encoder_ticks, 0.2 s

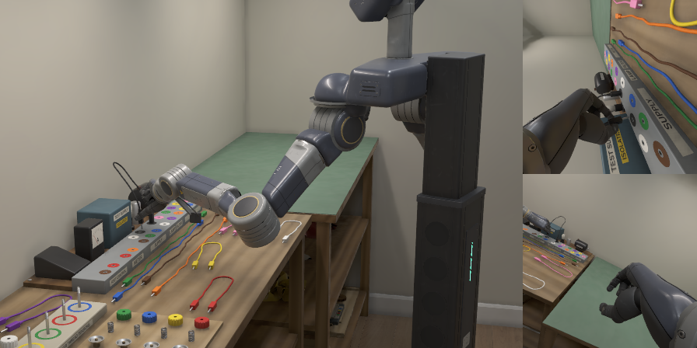R joints 93 47 -38 111 95 -98 -17, 362 -360 242, 22 36 -91, 88 32 34, 14, tips 15 26 125, 15 67 125, 6 44 74, -10 40 66, -21 39 60. L joints 70 55 -83 86 75 -32 -85, 621 296 82, 75 22 -62, -34 94 -7, 0, tips 17 -36 124, 16 -57 125, 6 -45 63, -10 -43 56, -22 -42 51. Torso joints 590. Base. Camera -784 1764 681, 55 -80 -24, -82 -57 0
3108,2582,1619,3308,3126,932,1857,14,15,26,125,15,67,125,6,44,74,-10,40,66,-21,39,60,2839,2672,1099,3027,2904,1685,1085,0,17,-36,124,16,-57,125,6,-45,63,-10,-43,56,-22,-42,51,590,0,0,2048

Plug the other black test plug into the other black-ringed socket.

3108,2582,1618,3308,3125,932,1857,14,15,26,125,15,67,125,6,44,74,-10,40,66,-21,39,60,2842,2665,1095,3034,2877,1699,1099,0,21,-64,111,22,-30,111,6,-45,62,-10,-43,56,-21,-42,51,590,0,0,2048
